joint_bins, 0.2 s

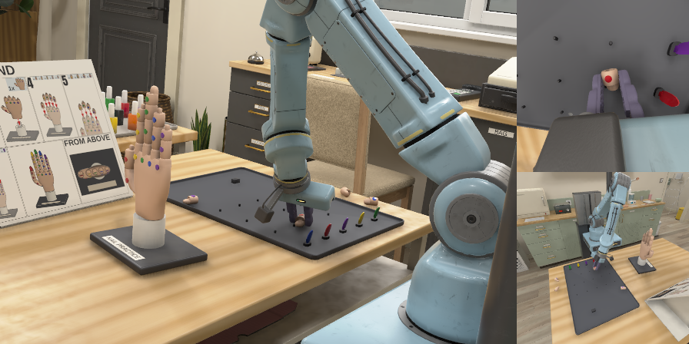R joints -14 42 -32 128 -58 7 119, 472 -164 22, 12 -46 -88, -96 -27 1, 21. Torso joints 501. Base. Camera -269 901 466, 60 -75 -27, -76 -64 10

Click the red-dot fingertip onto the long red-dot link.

135 119 137 128 126 140 116 0 128 128 128 128
